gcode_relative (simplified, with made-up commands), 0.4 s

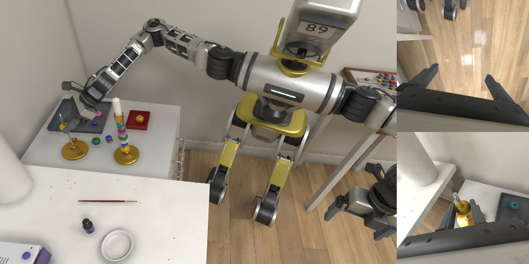R 367 -658 137, 61 -47 -64, -61 -80 0, 33. L 373 265 218, 0 0 -100, 0 100 0, 110. Base. Camera 789 -37 819, -65 -21 -73, -38 92 8

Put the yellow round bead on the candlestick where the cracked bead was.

T1 G91 G1 X-0.4 Y0.1 Z-65.2 A0.0 B0.0 C0.0 S22.4
